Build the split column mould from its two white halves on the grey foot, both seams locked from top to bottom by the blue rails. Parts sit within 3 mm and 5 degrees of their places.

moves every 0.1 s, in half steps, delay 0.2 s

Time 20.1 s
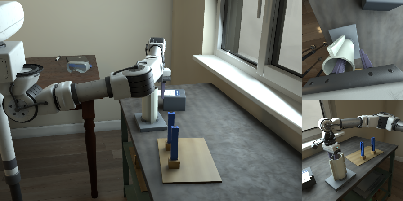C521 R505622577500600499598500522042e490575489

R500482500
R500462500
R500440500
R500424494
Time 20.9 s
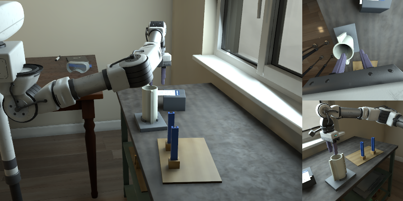C521 R506601573500600500598500521042e488564487

R519488386500510500500e487476391
R523508382500510500500e485492390
R528520383499510501500
R529526385499512501500
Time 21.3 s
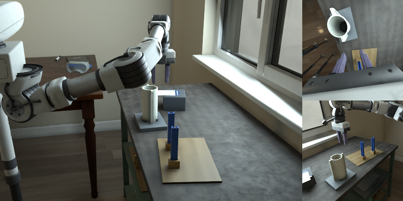C521 R510597550500600500599500514042e486560465

R528526386500512500500
R524524393500510500500
R520518406500506500500
R513514427
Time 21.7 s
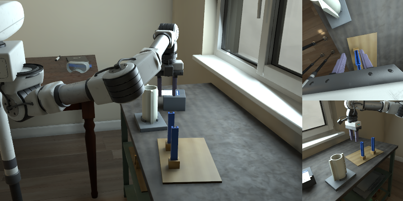C521 R515603525500600500600500506042e480564444

R507508452
R505504474
hold
hold
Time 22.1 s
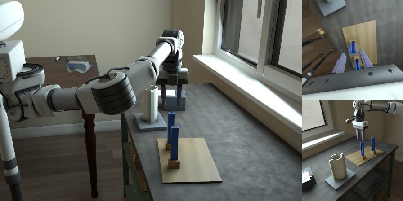C521 R517605514500600500600500505042e476566436

R500500500
R499500499500502500500
hold
hold
R500510500
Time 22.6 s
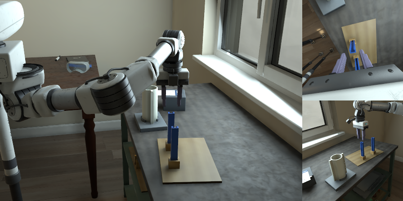C521 R517605514500600500600500504042e476566435

R500522500
R501540499
R501556499
R500564500
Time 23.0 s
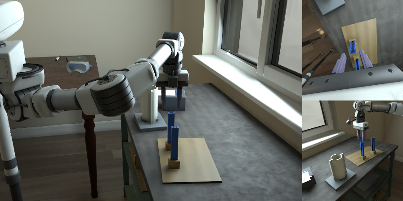C521 R517608514500600500600500504042e477569435

R499562499
R500548500
R499530501
R499514501
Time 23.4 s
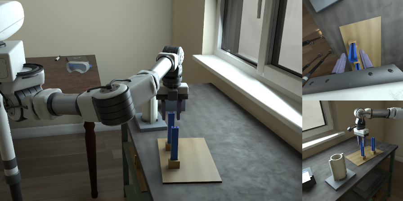C521 R518621513500600500600500504042e477575433

hold
hold
hold
R500498500500500500460
R500498500500500500460
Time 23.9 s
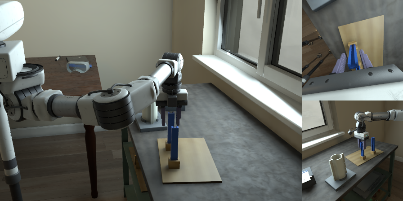C521 R517624513500600500600500504042e477576433

R500500500500500500460
hold
R500500500500500500462
hold
hold
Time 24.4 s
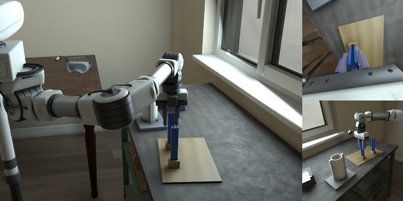C521 R517624513500600500600500504022e477576433

hold
R500494500
R500482500
R500460500
R501438501
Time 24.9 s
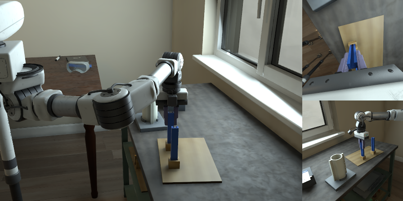C521 R517622513500600500600500504022e477575433

R496422516
R486414541499496501500
R474418569499492501500
R469428589500490500500
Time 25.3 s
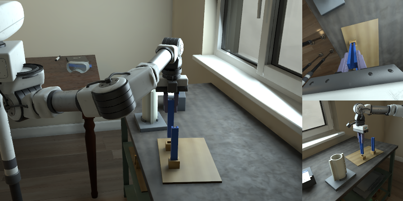C521 R516607517500600500600500505022e478566438

R466436597500490500500
R465436602500490500500
R465436602500488500500
R468436601501488499500
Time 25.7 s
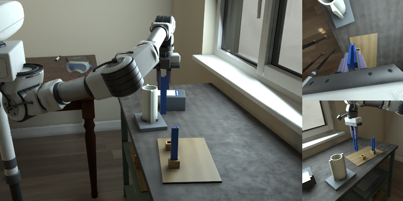C521 R509592537499600499599501513022e482557455

R469440594501490499500
R473448584500494500500
R478464564500496500500
R487482543
